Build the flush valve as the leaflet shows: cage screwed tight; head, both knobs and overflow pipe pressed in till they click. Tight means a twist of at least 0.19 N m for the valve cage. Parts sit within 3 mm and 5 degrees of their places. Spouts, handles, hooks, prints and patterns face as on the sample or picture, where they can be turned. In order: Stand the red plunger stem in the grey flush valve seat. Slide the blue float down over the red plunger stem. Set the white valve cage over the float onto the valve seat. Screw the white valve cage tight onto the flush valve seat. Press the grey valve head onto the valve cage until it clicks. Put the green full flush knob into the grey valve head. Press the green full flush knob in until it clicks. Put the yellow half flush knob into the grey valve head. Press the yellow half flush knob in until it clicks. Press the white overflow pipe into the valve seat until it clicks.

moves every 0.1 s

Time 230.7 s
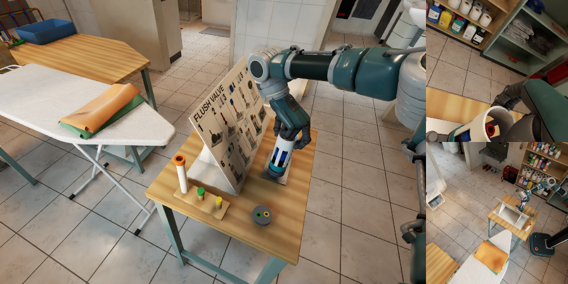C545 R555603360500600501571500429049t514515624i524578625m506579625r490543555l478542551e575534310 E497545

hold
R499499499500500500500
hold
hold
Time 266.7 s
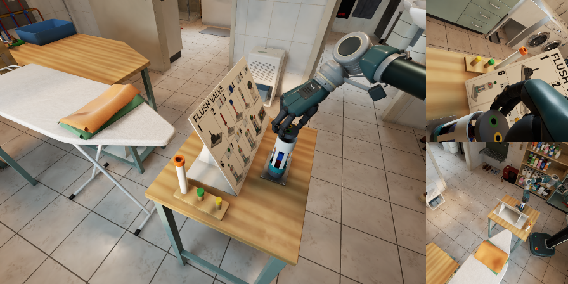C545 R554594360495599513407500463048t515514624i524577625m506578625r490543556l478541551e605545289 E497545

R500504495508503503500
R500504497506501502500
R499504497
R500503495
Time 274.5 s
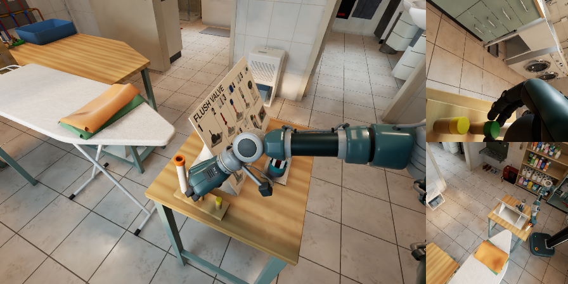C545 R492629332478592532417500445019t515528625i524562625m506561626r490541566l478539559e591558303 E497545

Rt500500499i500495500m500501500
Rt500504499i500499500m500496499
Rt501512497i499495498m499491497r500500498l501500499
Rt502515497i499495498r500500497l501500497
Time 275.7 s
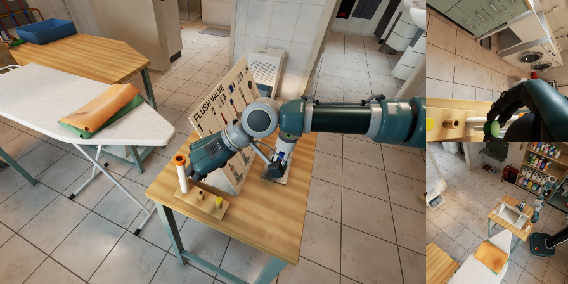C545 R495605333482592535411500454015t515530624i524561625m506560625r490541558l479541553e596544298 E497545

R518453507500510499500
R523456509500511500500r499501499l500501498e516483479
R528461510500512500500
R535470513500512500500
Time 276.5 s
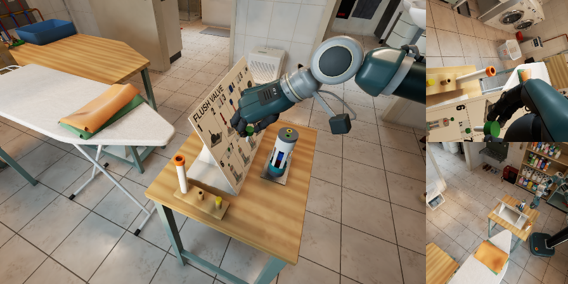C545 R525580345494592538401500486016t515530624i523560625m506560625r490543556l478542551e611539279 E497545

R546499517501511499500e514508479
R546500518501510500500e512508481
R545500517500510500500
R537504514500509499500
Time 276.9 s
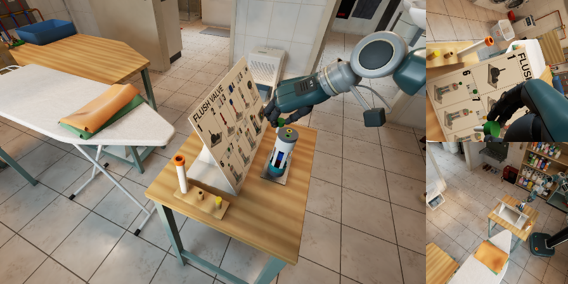C545 R546581353500592539400499502016t514530624i523560625m505560625r490543556l478542551e616542271 E497545

R527508511500508499500
R514511506500506500500
R505510501500504500500
R500506499
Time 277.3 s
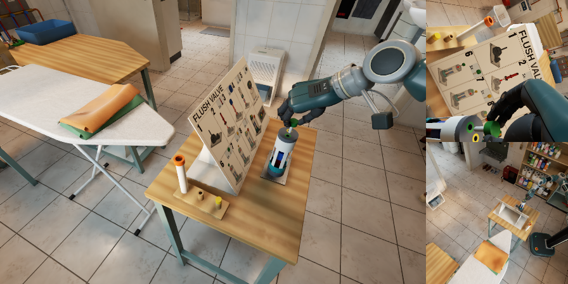C545 R554585356504592539401499511016t514530624i523560625m505560625r490543556l478542551e618545269 E497545

hold
hold
hold
R497501498499500499500
R496503498498500498500
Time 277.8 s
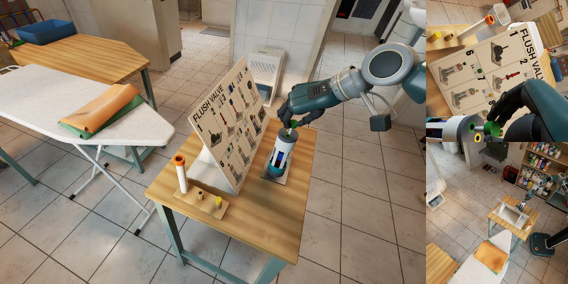C545 R554586356504592538401500511016t514530624i523560625m505560625r490543556l478542551e617545269 E497545

R497504499
R498504499
R499505499
R499504498
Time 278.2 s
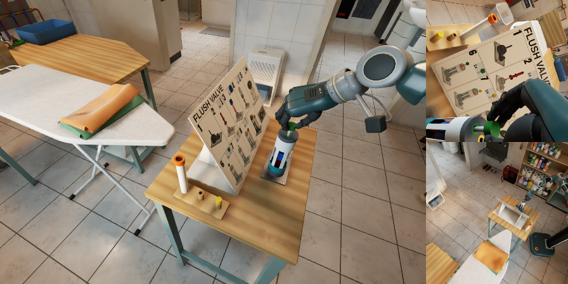C545 R553588356506593537401501511016t514530624i523560625m505560625r490543556l478542551e617545270 E497545

R499502499
hold
hold
hold
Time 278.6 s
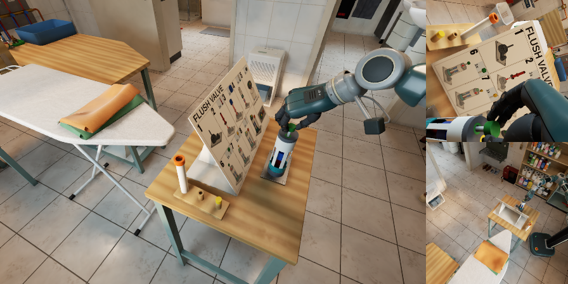C545 R553589356506593537401501511016t514530624i523560625m505560625r490543556l478542551e617545270 E497545

R499505498
R499510498
R499512499
R499510499
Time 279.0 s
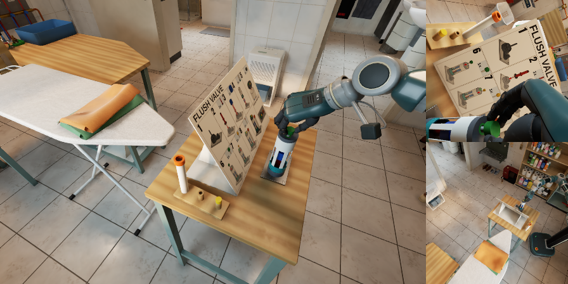C545 R553592356506593537401501511016t514530624i523560625m505560625r490543556l478542551e617546270 E497545

R499506498
R499502498500500500500
hold
R499500499t501517495i499492497m501492497
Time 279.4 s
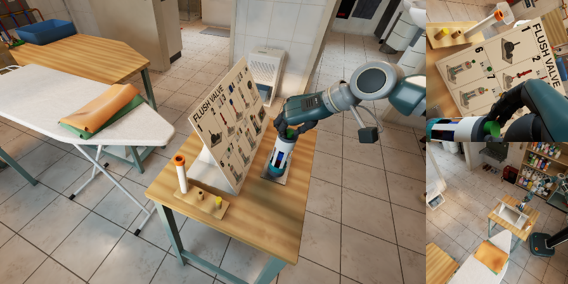C545 R553594356505593537401501511015t514530624i523560625m505560625r490543556l478542551e617546270 E497545

Rt501514496i499493498m500493498
Rt500505499i500498499m500498499
R499499499t500499500i500501500m499500500
R499498499t500499500i500502500m500501500
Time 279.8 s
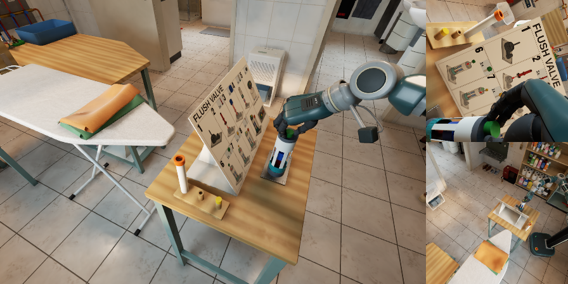C545 R553594356505593537401501511017t514529625i524560625m506561626r490543556l478542551e617546270 E497545

Rt500498500i500502500m500502500
R499498499t500498500i500502500m500502500
Rt500495500i500506500m500507499r500499501l500499501
Rt501494500i500509500m500508499r500497503
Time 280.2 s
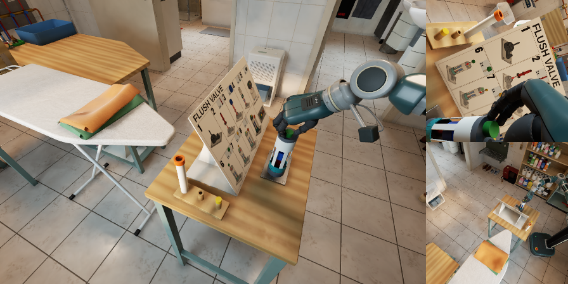C545 R553593356505593537401501511024t514526625i524564625m506565626r490542556l478542551e617546270 E497545

Rt501496500i500507500r500498506l501498505
R499498499r500499504l501499504
R498491499r500500503
R497485499r500500502l501498503
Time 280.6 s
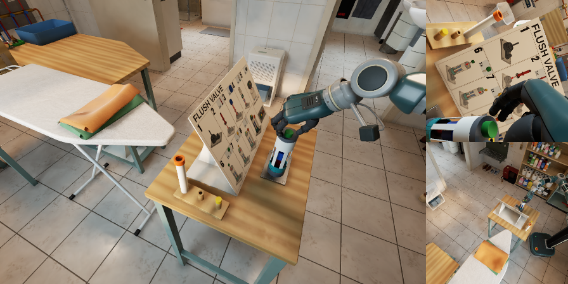C545 R553593356505593537401501511034t515522625i524571625m506571625r490540561l479540555e617546270 E497545

R490486500r500500502e497492504
R484493501r500500502l500499502
R484501502r500500502l500500501
R488508501r500500502l500501501
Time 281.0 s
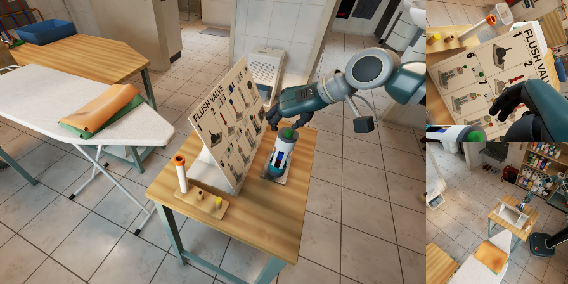C545 R548589357505593537401501511034t515522625i524571625m506571625r490540564l479538558e616543273 E497545

R493511500r500500502
R497512498l500501501
R499513498t501501500
R500517500l500500501
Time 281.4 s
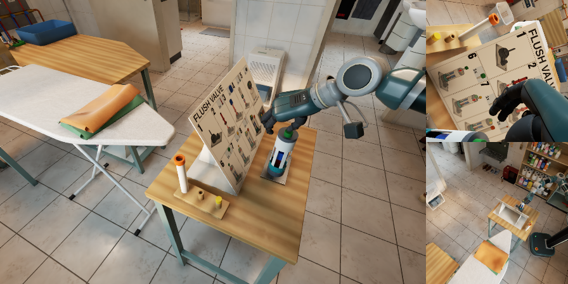C545 R547591357506593537401502511035t512521624i524571625m506571625r490540566l479539559e615544275 E497545

R501516501t505502500
Rt506503500
Rt508503501
Rt509502501
R500513502t510499501i500503500m501503500
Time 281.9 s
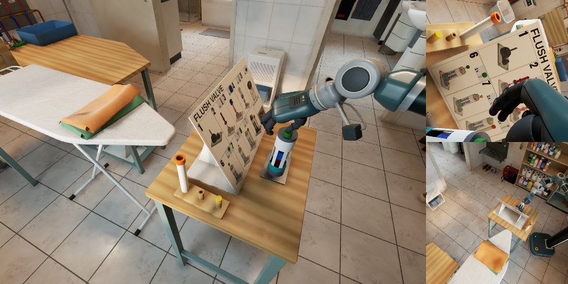C544 R547592358507592538401503512034t510522624i524571625m506571625r490540566l479539560e615544276 E497545

R500504502t511499501
R499494501t511499501
R494484496498497502500t510499501
R486480488498494502500t506499501e499493500
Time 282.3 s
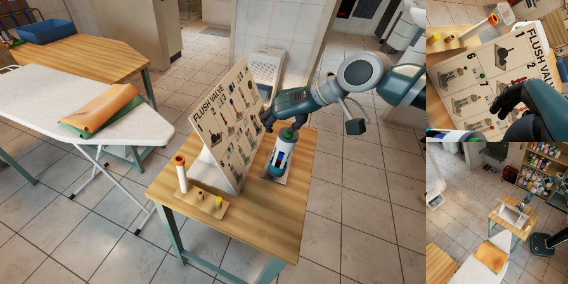C545 R546590357506593536401502511038t519521624i524574625m507574625r490540566l479539560e615543274 E497545

R475495479498493501500t497499500e498494502
R467517473498493501500t494499500
R464529472498493501500t494500499
R464530472498492500500
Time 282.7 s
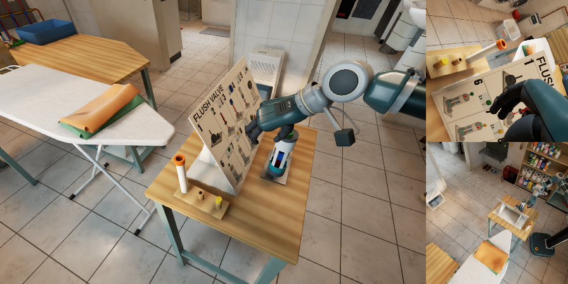C545 R533593347501594534400501499039t517520625i524574625m507574625r490540566l479539560e614543277 E497545

R464529472498492500500
R463529471498493500500t499500500e490502516
R464530471498493500500e488501518
R464530472498493501500e486503520
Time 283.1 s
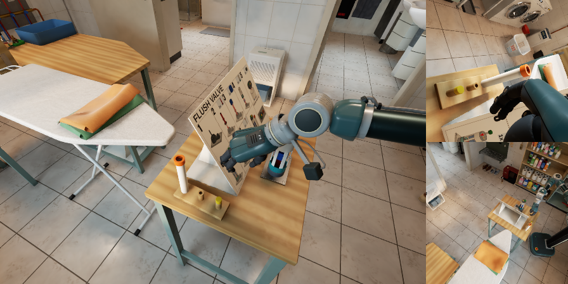C545 R518607335498595531401502488039t515520624i524574625m507574625r490540566l479539560e609544284 E497545

R466530474498493501500
R470528477498493500500
R480526484498494500500
R491521492499496500500
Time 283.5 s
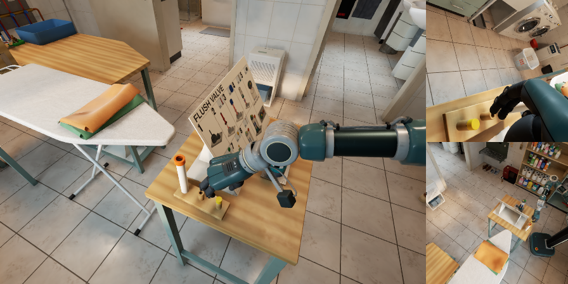C545 R506618326495596528402501479039t515520624i524574625m507574625r490540566l479539560e603546293 E497545

R497512497
hold
R499500498
hold
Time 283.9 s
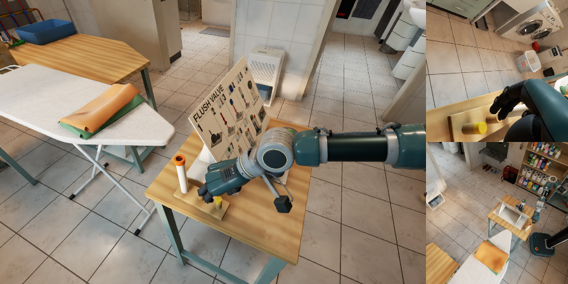C545 R505622325494596527403501477039t515520624i524574625m507574625r490540566l479539560e602548294 E497545

R499501499t500502500i500497500m500498500
R499507499t500504500i500495500m500496500
R499513498500500501500t500504500m500496500e498504502
R499514498t500504500i500495500m500496500
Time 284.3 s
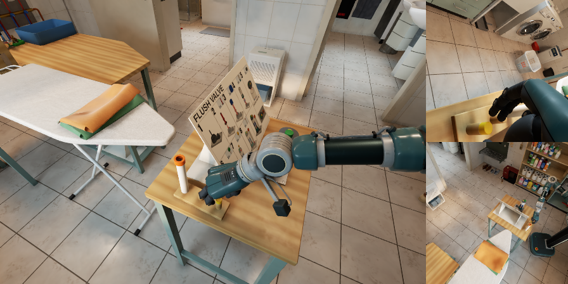C545 R505626325493596527403500477031t515523624i524569625m507570625r490540566l479539560e601549294 E497545

R499513498t500504500i500495500m500496500
R499508498i500495500m500496500
Rt500504500i500495500m500496500
Rt500504500i500495500m500496500
